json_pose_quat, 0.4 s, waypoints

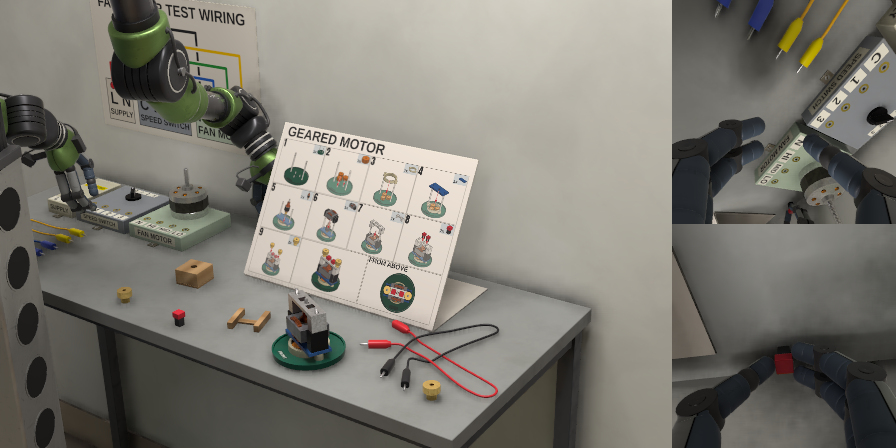R 491 -335 29, 14 -6 -99, 41 91 0, 14, tips 0 -16 145, 12 15 147, -12 15 147. L 370 8 103, 27 -21 -94, 96 13 25, 33, tips 0 26 145, 12 -25 147, -12 -25 147. Base. Camera -1393 -929 855, 89 23 -39, 23 -97 -4
{"right": {"position": [0.491, -0.335, 0.029], "rotation": [0.078, 0.211, 0.974, -0.016], "gripper": 0.014, "thumb": [0.000, -0.016, 0.145], "index": [0.012, 0.015, 0.147], "middle": [-0.012, 0.015, 0.147]}, "left": {"position": [0.370, 0.008, 0.103], "rotation": [0.172, 0.659, 0.732, 0.013], "gripper": 0.033, "thumb": [0.000, 0.026, 0.145], "index": [0.012, -0.025, 0.147], "middle": [-0.012, -0.025, 0.147]}, "base": [0.000, 0.000, 0.000]}

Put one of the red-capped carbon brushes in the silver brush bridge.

{"right": {"position": [0.490, -0.335, 0.029], "gripper": 0.000, "thumb": [0.000, -0.010, 0.143], "index": [0.012, 0.009, 0.145], "middle": [-0.012, 0.009, 0.145]}, "left": {"thumb": [0.000, 0.025, 0.145], "index": [0.012, -0.024, 0.147], "middle": [-0.012, -0.024, 0.147]}}
